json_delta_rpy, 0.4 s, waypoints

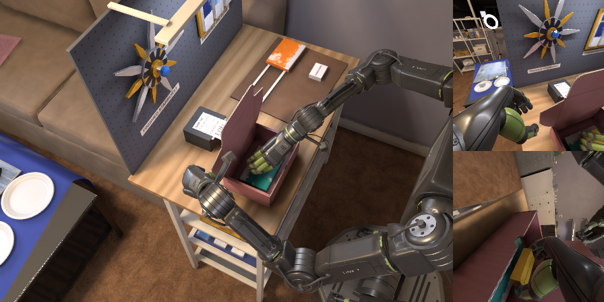R 542 48 62, 64 3 -77, -5 100 0, 71, tips 15 6 125, 21 93 127, 4 91 125, -12 88 121, -27 87 110. L 603 250 219, 5 -55 -84, -100 -6 -2, 30, tips 15 -24 125, 21 -70 125, 4 -69 125, -12 -70 122, -27 -72 109. Base. Camera 212 681 1222, 32 -44 -84, -86 -51 -6

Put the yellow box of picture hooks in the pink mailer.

{"right": {"position": {"x": -0.8, "y": -1.6, "z": -20.3}, "rotation": {"roll": 0.2, "pitch": -0.1, "yaw": -0.1}, "grip": 0.60, "thumb": {"thumb_x": -1.2, "thumb_y": 9.1, "thumb_z": 0.0}, "index": {"index_x": 0.0, "index_y": -0.5, "index_z": 0.1}, "middle": {"middle_x": -0.3, "middle_y": -7.9, "middle_z": -0.2}, "ring": {"ring_x": 0.0, "ring_y": -0.2, "ring_z": 0.0}, "little": {"little_x": -0.8, "little_y": 3.0, "little_z": -1.3}}, "left": {"position": {"x": -0.4, "y": -1.0, "z": 0.4}, "rotation": {"roll": 0.2, "pitch": -0.1, "yaw": 0.2}, "grip": 0.31, "thumb": {"thumb_x": -0.1, "thumb_y": -0.8, "thumb_z": -0.5}, "index": {"index_x": 0.0, "index_y": 0.6, "index_z": 0.3}, "middle": {"middle_x": 0.0, "middle_y": -0.6, "middle_z": 0.1}, "ring": {"ring_x": 0.0, "ring_y": 0.1, "ring_z": 0.0}, "little": {"little_x": 0.1, "little_y": 0.2, "little_z": 0.0}}, "base": {"forward": 0.0, "left": 0.2, "turn_left": 0.0}}
